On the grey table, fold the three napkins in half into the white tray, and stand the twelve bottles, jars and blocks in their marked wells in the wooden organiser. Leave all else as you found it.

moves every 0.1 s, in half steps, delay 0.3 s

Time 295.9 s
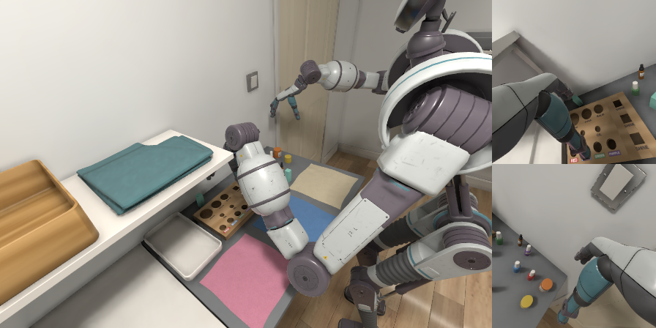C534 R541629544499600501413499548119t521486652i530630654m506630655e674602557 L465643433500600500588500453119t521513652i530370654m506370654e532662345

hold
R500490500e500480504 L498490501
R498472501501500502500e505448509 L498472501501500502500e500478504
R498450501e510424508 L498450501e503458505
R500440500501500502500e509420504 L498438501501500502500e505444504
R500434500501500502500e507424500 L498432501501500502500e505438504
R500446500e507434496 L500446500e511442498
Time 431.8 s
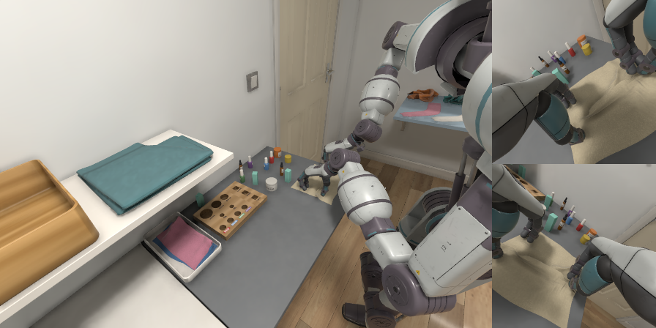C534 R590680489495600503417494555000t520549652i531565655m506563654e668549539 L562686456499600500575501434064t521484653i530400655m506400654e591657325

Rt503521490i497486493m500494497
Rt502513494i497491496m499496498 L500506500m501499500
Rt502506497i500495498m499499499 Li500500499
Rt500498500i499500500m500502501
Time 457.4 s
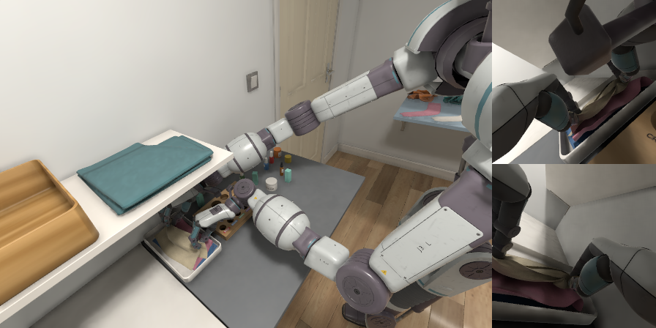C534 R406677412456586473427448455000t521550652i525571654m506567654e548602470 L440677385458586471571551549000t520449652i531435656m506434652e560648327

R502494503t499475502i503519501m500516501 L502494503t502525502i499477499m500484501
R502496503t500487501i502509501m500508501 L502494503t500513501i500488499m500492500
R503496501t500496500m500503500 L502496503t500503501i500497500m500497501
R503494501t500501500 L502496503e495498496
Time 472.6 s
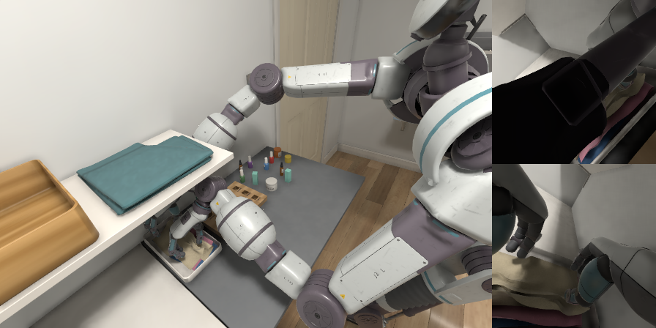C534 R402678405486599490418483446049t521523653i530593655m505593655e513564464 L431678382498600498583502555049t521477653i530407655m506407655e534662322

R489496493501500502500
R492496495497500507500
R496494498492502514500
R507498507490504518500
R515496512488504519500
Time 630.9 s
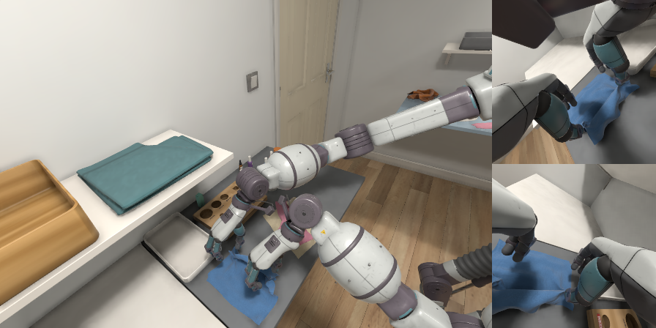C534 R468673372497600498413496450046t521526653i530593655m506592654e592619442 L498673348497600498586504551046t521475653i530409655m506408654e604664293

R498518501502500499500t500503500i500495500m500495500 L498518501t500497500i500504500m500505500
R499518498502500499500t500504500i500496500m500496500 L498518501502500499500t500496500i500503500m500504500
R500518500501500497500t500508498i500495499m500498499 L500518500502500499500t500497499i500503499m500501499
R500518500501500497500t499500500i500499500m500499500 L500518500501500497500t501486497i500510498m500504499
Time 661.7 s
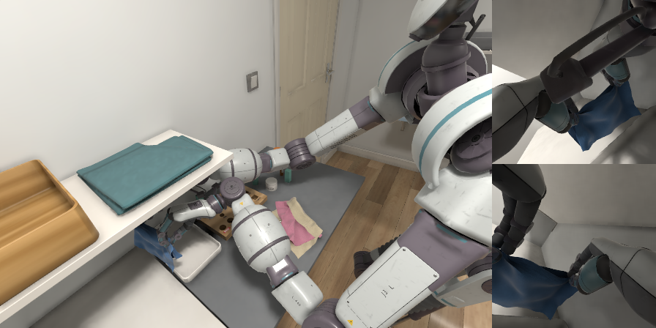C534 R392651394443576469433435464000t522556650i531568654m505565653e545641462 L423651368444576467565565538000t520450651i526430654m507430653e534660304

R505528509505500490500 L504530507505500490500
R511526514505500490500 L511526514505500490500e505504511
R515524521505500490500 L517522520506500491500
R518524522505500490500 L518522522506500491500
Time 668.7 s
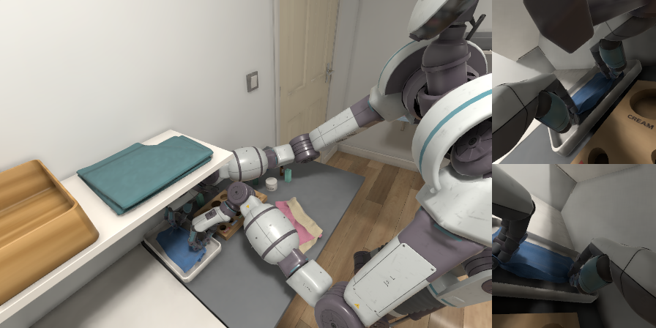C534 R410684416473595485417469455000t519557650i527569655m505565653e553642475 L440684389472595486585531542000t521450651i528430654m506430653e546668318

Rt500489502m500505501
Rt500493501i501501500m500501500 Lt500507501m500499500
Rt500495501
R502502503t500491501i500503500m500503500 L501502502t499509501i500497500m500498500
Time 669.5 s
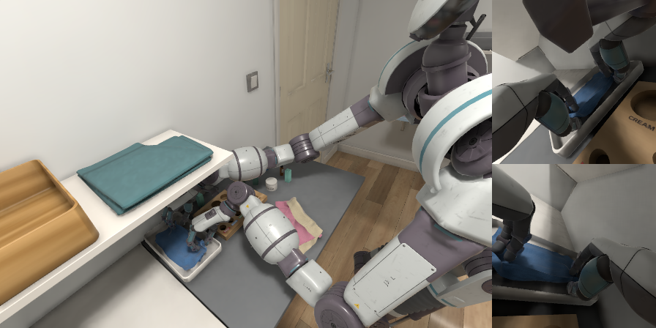C534 R410683416473595485417469454021t522537653i530579654m506579654e553642475 L440683389472595486585531542021t521462653i530421655m505421654e546668318

R503478505t500492500i500504500m500504500 L503478505t500508500i500495500m500496500
R502480503m500503500 L502482503t501501500
Rt500501499 Lt501497499
Rt500505500 Lt501495500
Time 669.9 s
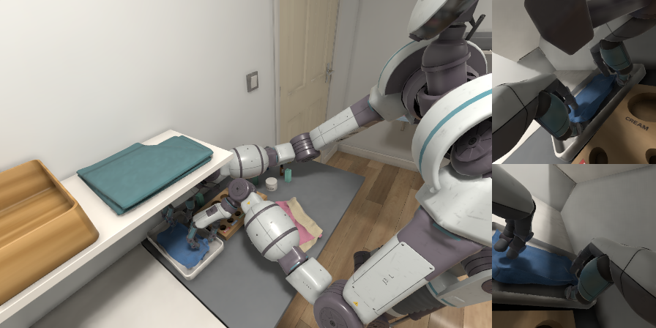C534 R411680418473595485416469455036t521527654i530583654m506583654e554642477 L441680391472595486585531542036t521473654i530417655m505417654e545668319

Rt500506500 Lt500496500
Lt500498500
R500494500t499500500i500502500m500502500 L500494500t500501500i500498500m500498500
R502484499501500502500t500499500 L502486499500502500500
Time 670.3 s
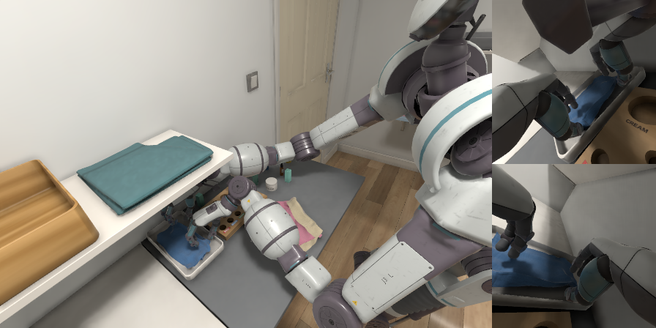C534 R412678418473595485417469455036t522529653i530585654m506585654e554641477 L441679391472595486585531542035t522470654i530415655m505415654e545668319

R503472498499498503500t500496500i500504500m500503500 L502472499498504501500t500502500i500497500m500497500
R505462497499496503500t500496500i500504500m500504500 L503462498498506501500t500504500i500496500m500496500e486492490
R505452497m500503500 L504454500499506503500t500502500i500498500m501498500e483492487
R505450497498496501500t500495500i499505500m500505500 L505452497499506503500t500505500i500496500m501495500
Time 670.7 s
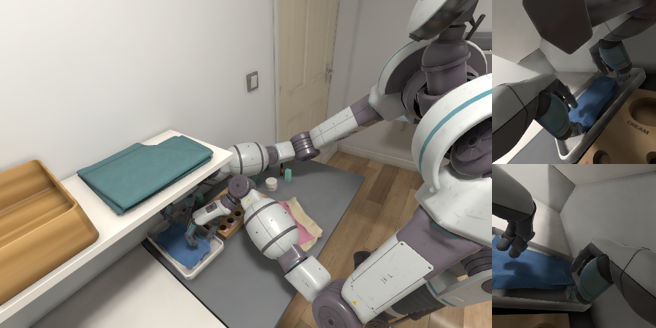C534 R412675418472595485417468454038t521529653i530587654m506587654e554641478 L441676390472595486585532541038t521471654i530413655m505413655e544668319

R504458495498496501500t500498500i499502500m500502500 L505458497498506501500t500502500i500499500m500498500
R503468498499498503500t500495500i500504500m500504500 L502468499t500505500i500496500m500496500
R502484499 L500484500500502500500t500504500i500496500m500496500
L500494500m500497500
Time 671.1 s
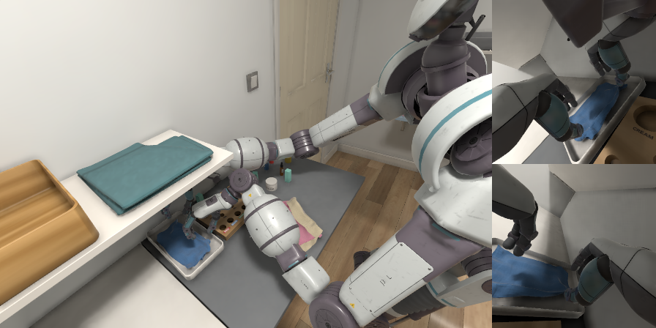C534 R413665417471594483419467452048t521524653i530592654m506592654e553639481 L442666390469594486587534537046t521475653i530409655m506408655e541666317

R500498500
hold
hold
Lt506498500i500495500m500499500
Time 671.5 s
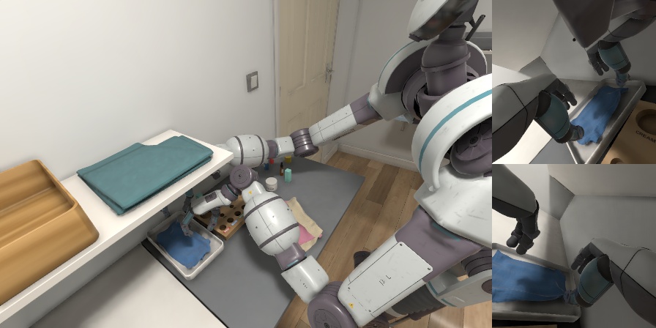C534 R413663417470594483419466452054t521521653i530595654m506595655e553639481 L442664390469594487587534536054t521479653i530405655m506405655e541666317

Lt537479498i501477499m500484503
Lt561453482i503451490m500452500
Lt558430461i506431470m500429486
Lt523422446i506450472m500430471
Lt491437454i504473478m501456473
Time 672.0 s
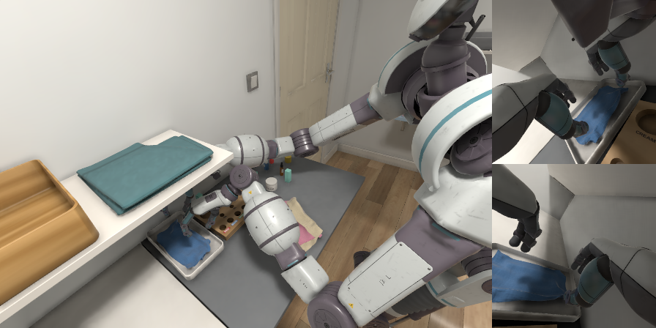C534 R413663417470594483419466452054t521521653i530595654m506595655e553639481 L442664390469594487587534536058t560459651i531378653m506383658e541666317

Lt482465475i502490490
Lt489490494i499500500m500497496
Lt495509509i492527522m499525517
Lt492527516i487567536m499583525
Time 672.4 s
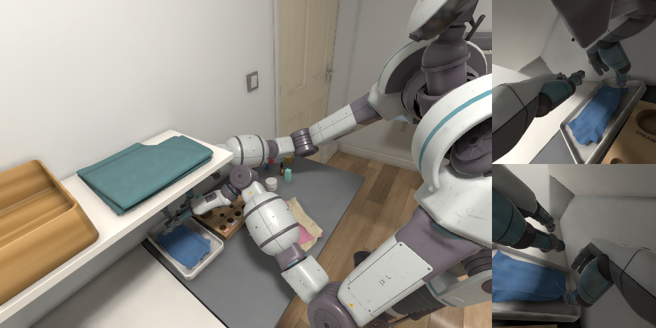C534 R413663417470594483419466452054t521521653i530595654m506595655e553639481 L442664390469594487587534536036t580376592i537326623m506313629e541666317

Lt479543514i491598526m501620486
Lt464553501i497585507m503595450
Lt466544495i502549496m501545443
Lt479526493i501517496m501510471
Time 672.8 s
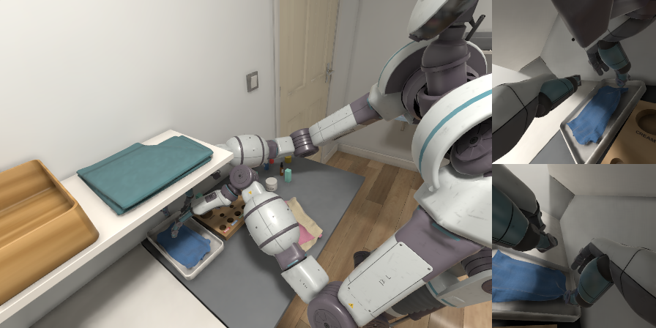C534 R413663417470594483419466452054t521521653i530595654m506595655e554639481 L442664390469594487587533536000t566400608i524391658m507401650e541666317

Lt489510496i501505498
Lt493503495i501503499m501501497
L501504494i500502499
L504510483i499497501m500500499
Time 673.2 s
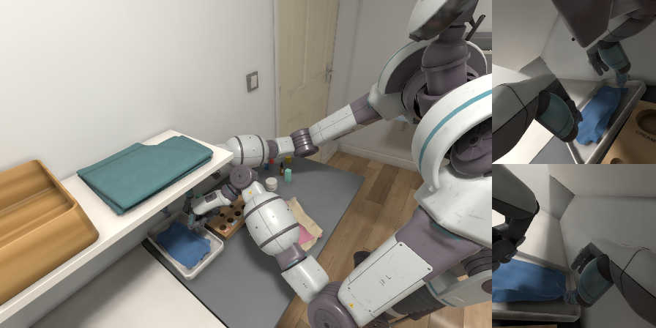C534 R413663417470594483419466452054t521521653i530595654m506595655e553639481 L442664390469594487587534536000t534444604i525438654m508445594e541666317

L508520471502500496500t499500498i500501500
L512528462503500493500
L512536462503500493500
L510542470503500493500e521504469
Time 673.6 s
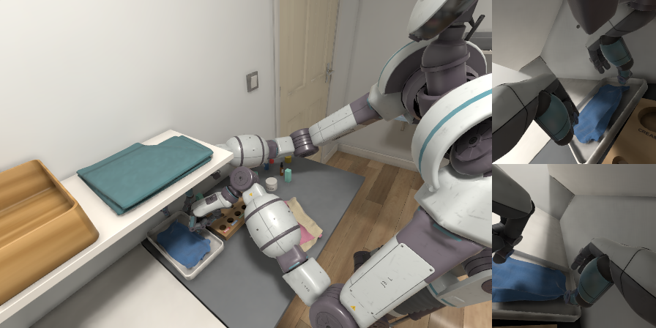C534 R413663417470594483419466452054t521521653i530595654m506595655e554639481 L443666387470595487587533536000t531445601i525438654m508446593e543667314

L506546482503500493500
L502548492
L501544497501500497500
L500532500
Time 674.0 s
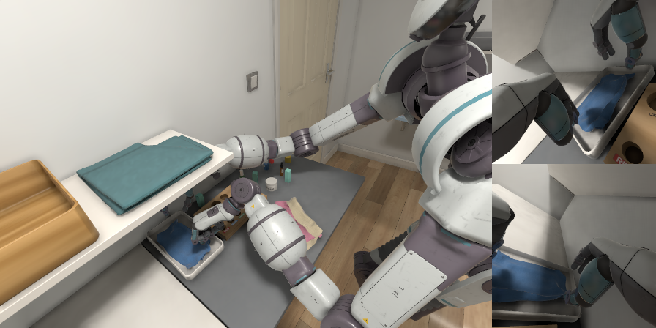C534 R413663417470594483419466452054t521521653i530595654m506595655e554638481 L445675381475596490589527537000t530445600i526439654m508446593e548668308

L499518498
hold
L500502500
hold
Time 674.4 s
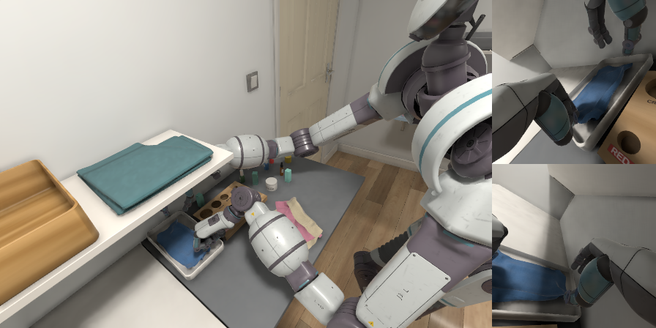C534 R413663417470594483419466452054t521521653i530595654m506595655e554639481 L446682380476597490589526537000t530445600i526439654m508446593e550669307

hold
L497504499
L497510499
L497514499
L497512499
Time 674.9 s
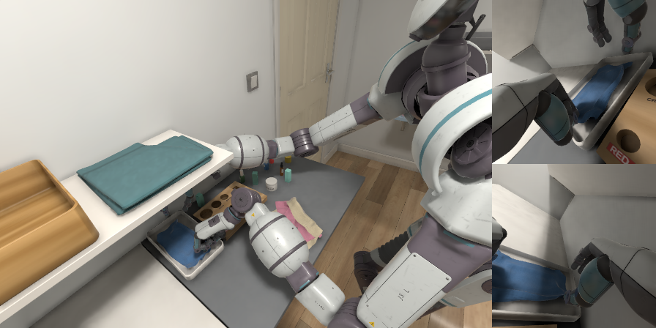C534 R413663417470594483419466452054t521521653i530595654m506595655e554639481 L445682380476596490589526537000t530445600i526439654m508446593e551669307

L497508499
hold
hold
hold
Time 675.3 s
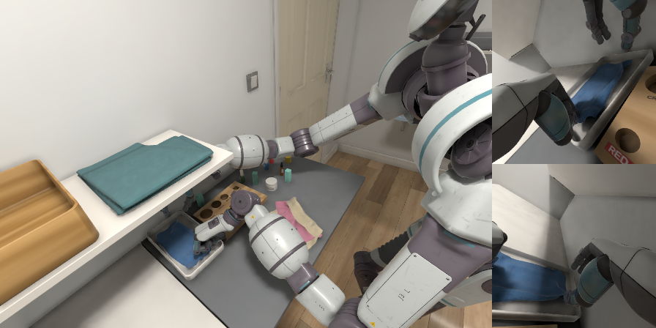C534 R413663417470594483419466452054t521521653i530595654m506595655e554639481 L445685380476596490589526537000t530445600i526439654m508446593e551669307

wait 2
L500502500
hold
L500502500
L500502500
Li500502499
L500502500
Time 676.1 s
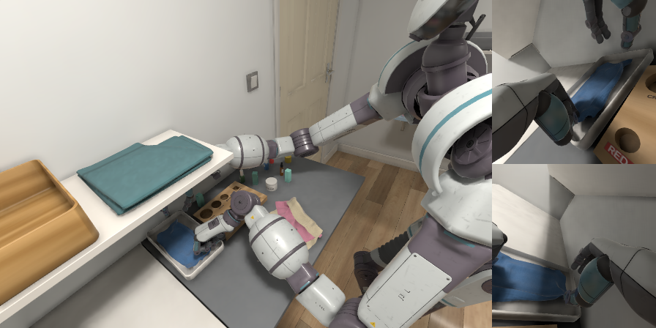C534 R413663417470594483419466452054t521521653i530595654m506595655e554639481 L445685380476596490589526537000t530445600i526439654m508446593e551669307

hold
Li500501500
hold
hold
L501502502
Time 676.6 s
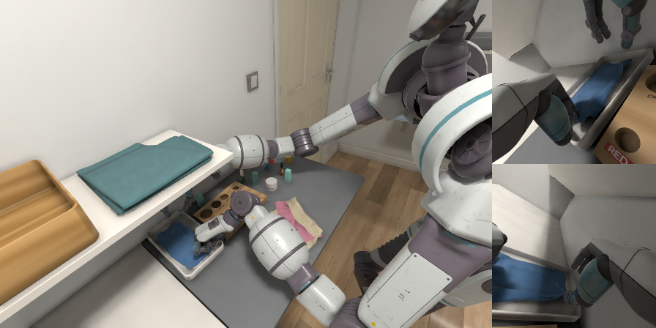C534 R413663417470594483419466452054t521521653i530595654m506595655e554639481 L445685380476596490589526537000t530445600i526441653m508446593e551669307

L503502505
L506502510
L507502512
L508502514
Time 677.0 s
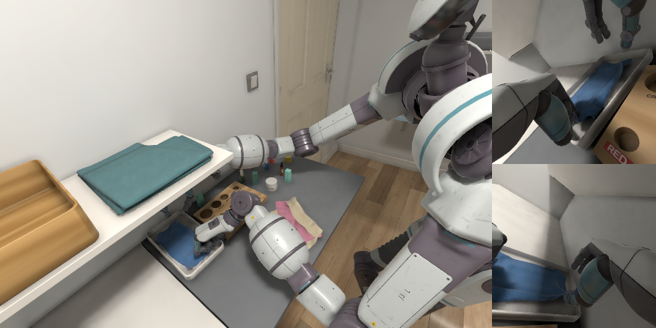C534 R413663417470594483419466452054t521521653i530595654m506595655e554639481 L445685381476596490589526537000t530445600i526440654m508446593e551669307

L507502512
L509502511
L509502511
L509502511
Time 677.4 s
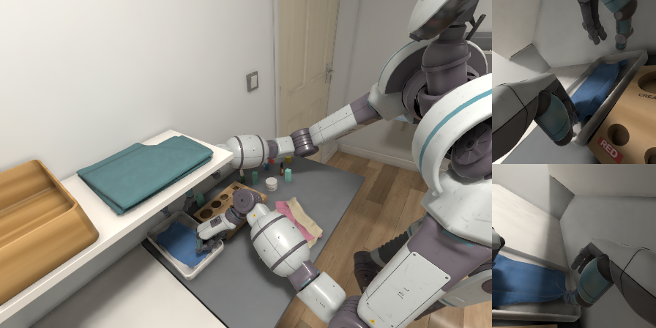C534 R413663417470594483419466452054t521521653i530595654m506595655e554639481 L447685383476596490589526537000t530445600i526440654m508446593e552670309

L507502512
L507502512
hold
hold
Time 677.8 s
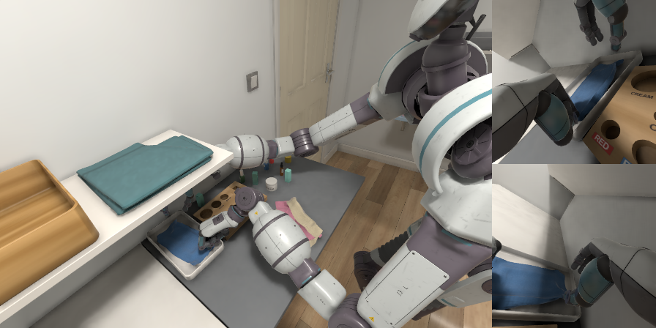C534 R413663417470594483419466452054t521521653i530595654m506595655e554639481 L449685385476596490589526537000t530445600i526440654m508446593e553670311

hold
L500488500i500503499
L501474497
L503468489i500502499
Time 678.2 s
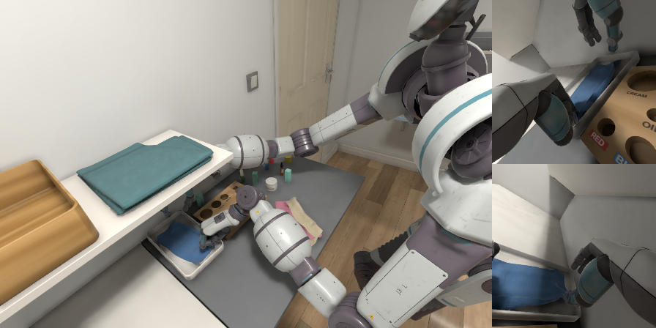C534 R413663417470594483419466452054t521521653i530595654m506595655e554639481 L449685386476596490589526537000t530445600i526440654m508446593e553671312

L508470479i500501500
L512470474i500499500
L509470473i500499500
L506482482i500501500
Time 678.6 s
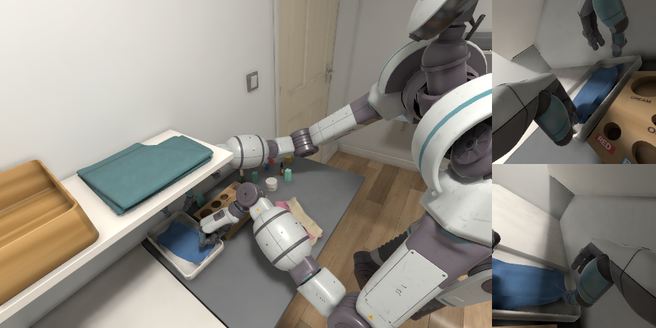C534 R413663417470594483419466452054t521521653i530595654m506595655e554639481 L450680384476596490589526537000t530446600i526441653m508446593e553670310

hold
L500500500i500501500
hold
Li500499500
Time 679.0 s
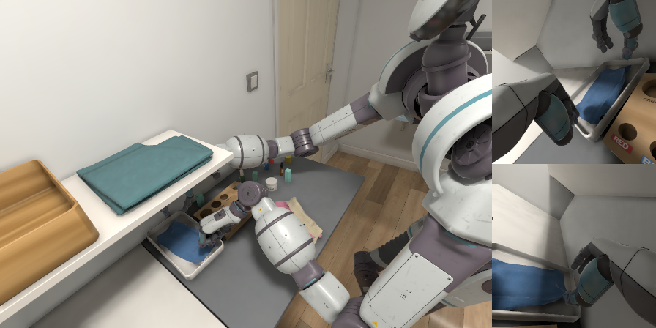C534 R413663417470594483419466452054t521521653i530595654m506595655e554639481 L452676380476597490589526537000t530445600i526441653m508446593e553670308

hold
L492496498
L478490495e480492498
L469486491e475488497
L467486488
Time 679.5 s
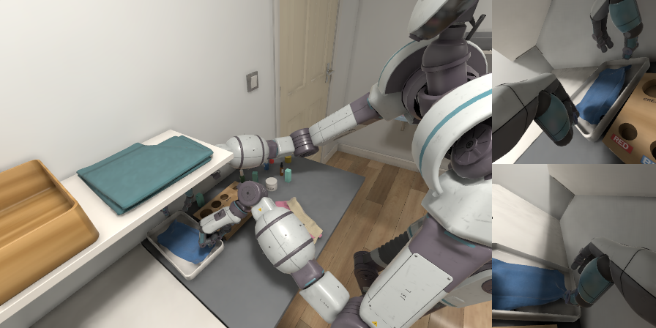C534 R413663417470594483419466452054t521521653i530595654m506595655e554639481 L451675380476596490589526537000t530446600i526440654m508446593e553670308

L473486491
L487492494
R500500500
hold
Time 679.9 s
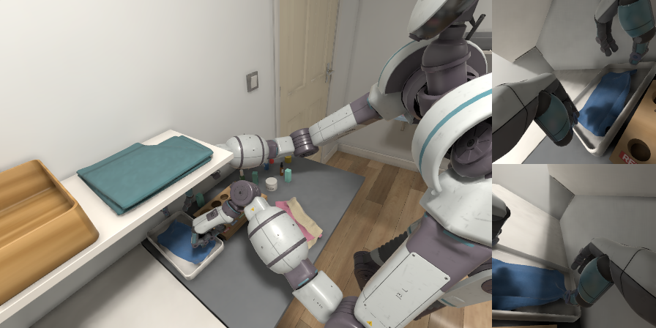C534 R413663417470594483419466452054t521521653i530595654m506595655e554638481 L444672378476597490589526537000t530446600i526440654m508446593e548668308

hold
Lt500499502i499495501m500500501
Lt499501519i498478505m500499514
Lt495521545i499459505m498485539
Lt493555549i502444500m497450555
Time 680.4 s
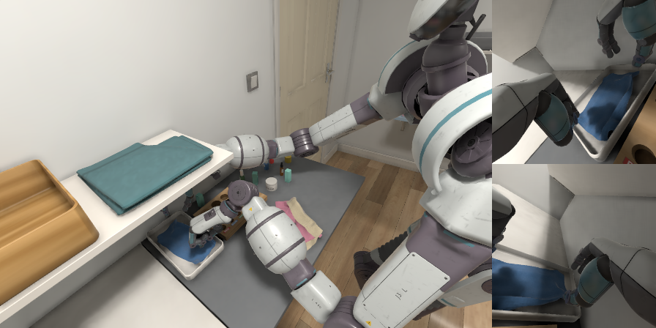C534 R413663417470594483419466452054t521521653i530595654m506595655e553638481 L444672378476597490589526537000t530446600i526440654m508446593e548668308

Lt494561530i505451495m498435544
Lt497544507i505467495m500449519
Lt499520498i503483496m501470503
Lt499508498m500486499
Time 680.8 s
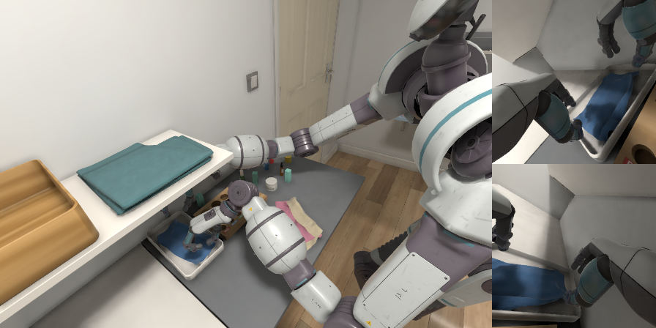C534 R413663417470594483419466452054t521521653i530595654m506595655e553638481 L444672378476596490589526537078t523493654i527388658m505401652e548668307

hold
hold
L497500499500498500500t500499501i500502501m500501500
L494500499501496497500t500496501m500502500
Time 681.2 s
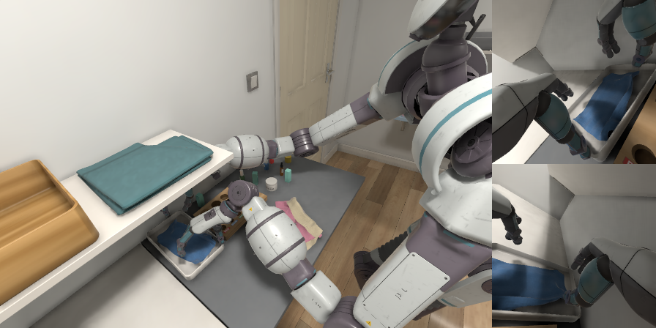C534 R413663417470594483419466452054t521521653i530595654m506595655e553638481 L444672378476596490589526537119t522513652i530371654m506371654e548668307

L492500498502496496500i500501500m500501500
L492500498502496496500t500489503i500502501m500502501
L492500498501494497500t500498500m500502500
L489498497502494496500t500497500i500505500m500505500
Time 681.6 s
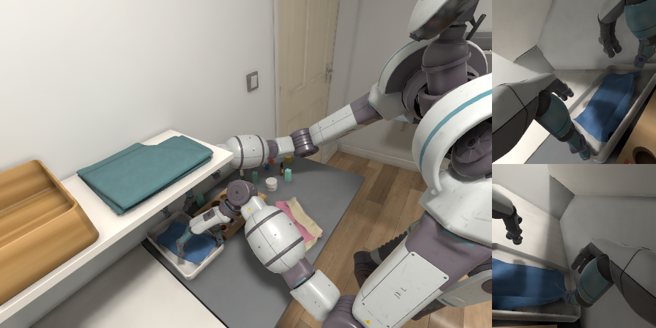C534 R413663417470594483419466452054t521521653i530595654m506595655e553638481 L443672378478597490589525539118t522511652i530373654m506372654e547668309

L488500496502494496500
L490500495502494496500t500497500i500504500m500506500
L491502496502494496500t500496500i500505500m500505500
L492500498502494496500t500496500i500505500m500506500
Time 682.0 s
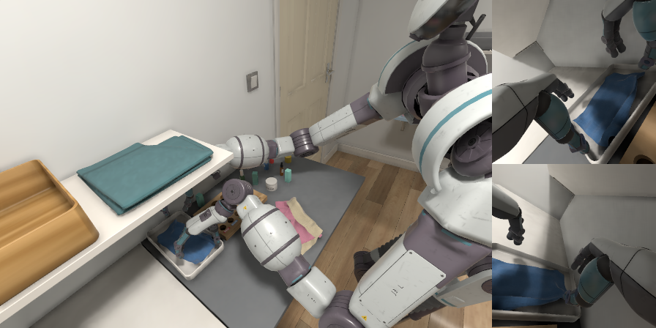C534 R413663417470594483419466452054t521521653i530595654m506595655e553638481 L441672377481598491588521543108t522505653i530378655m506376654e546667311

L492502498502494496500t500497500i500504500m500505500
L492502498502492496500t500495500i500504500m500506500
L492502498502492496500i500504500m500505500
L494500499502494496500t500496500i500505500m500506500
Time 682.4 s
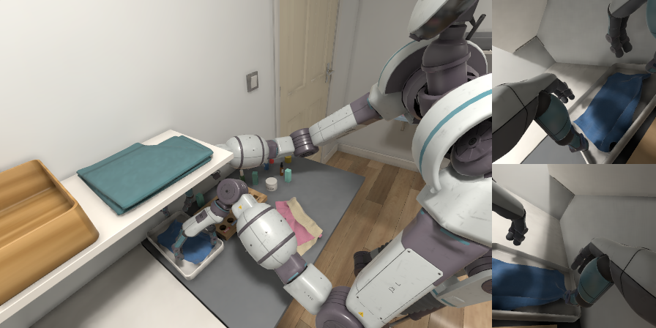C534 R413663417470594483419466452054t521521653i530595654m506595655e553638481 L440672376483598492586519547098t522501654i529383655m506382654e545667313

L494502499502494496500t499494500i500504500m500505500
L494502499501494497500i500505500m500506500
L496504498500494496500t500493500i500507500m500505500
L496504498501494494500t500492500m500506500
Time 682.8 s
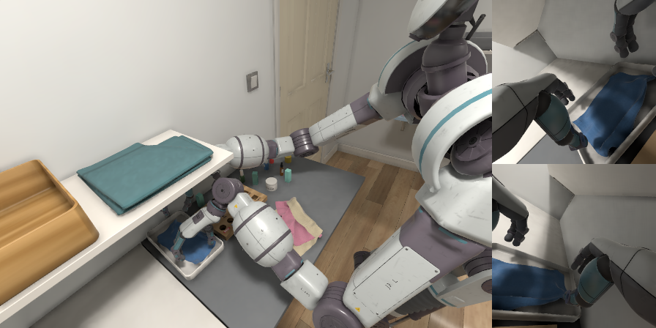C534 R413663417470594483419466452054t521521653i530595654m506595655e553638481 L438673376487599493584515552085t522495654i529389655m506390654e543667317

L497502499502494496500t500491500i500505500m500505500
L497502499502494496500t500492500i501506500m500506500
L500506500504494495500t500498500m500505500
L500508500504496495500t500497500i500505500m500505500
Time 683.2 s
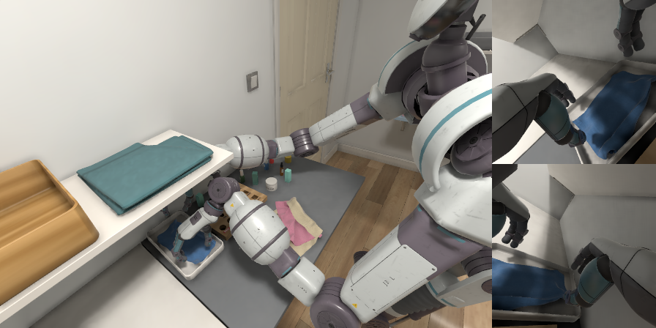C534 R413663417470594483419466452054t521521653i530595654m506595655e553638481 L438674376491599494582511556068t521486654i529396655m506397654e542666320

L499510498504496495500i500505500m500505500
L497512499504496495500t500496500i500506500m500505500e497498502
L497516499504496495500t500493500i500505500m500505500
L499518498504496495500t500495500i500505500m500505500
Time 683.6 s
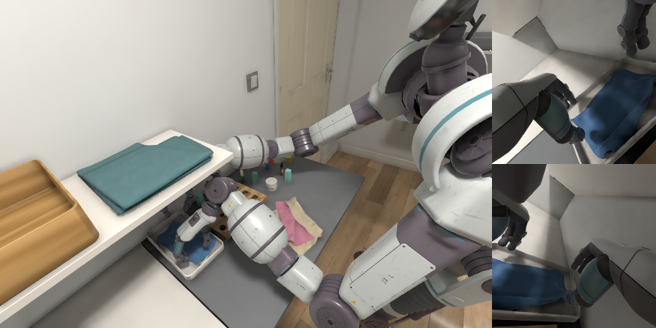C534 R413663417470594483419466452054t521521653i530595654m506595655e553638481 L438675376494600496581507559057t521481654i530403655m506404654e542666322

L500518500502496496500t500496500i500505500m500505500
L500514500502496496500t500496500i500505500m500505500
L499512498502496496500t500495500i500505500m500505500
L499508498t500495500i500504500
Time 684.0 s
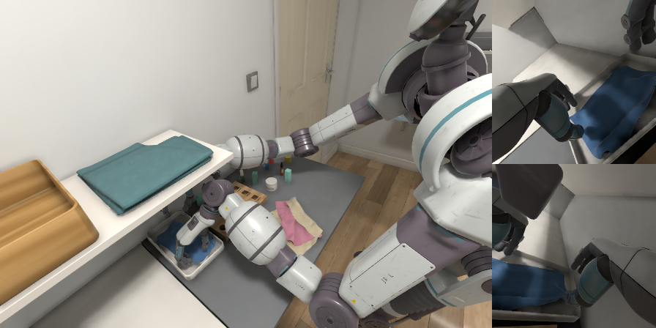C534 R413663417470594483419466452054t521521653i530595654m506595655e554638481 L438679376498600499579502561045t521475654i530410655m506410654e542667323

L500504500t500491498i500506499m500503499
Lt500499500i500501500m500501500
Lt499500500
Lt500502500
